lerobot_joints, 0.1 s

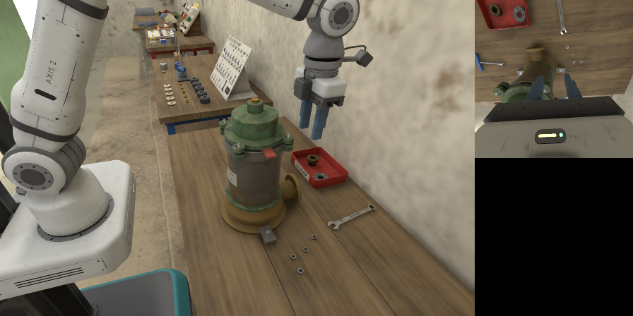R joints 8 25 87 1 69 -11, 612 -76 308, -1 1 -100, 4 -100 -1, 42. Torso joints 434. Base. Camera 328 -515 582, 21 79 -58, 96 -26 -2
{"j1.pos": 8.1, "j2.pos": 24.6, "j3.pos": 87.0, "j4.pos": 0.7, "j5.pos": 68.9, "j6.pos": -10.7, "grip.pos": 38, "t1.pos": 434.4, "forward.pos": 0.0, "left.pos": 0.0, "turn_left.pos": 0.0}

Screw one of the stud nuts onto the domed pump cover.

{"j1.pos": 10.2, "j2.pos": 28.8, "j3.pos": 87.7, "j4.pos": 0.2, "j5.pos": 63.6, "j6.pos": -12.6, "grip.pos": 33, "t1.pos": 434.4, "forward.pos": -0.1, "left.pos": 0.0, "turn_left.pos": 0.0}
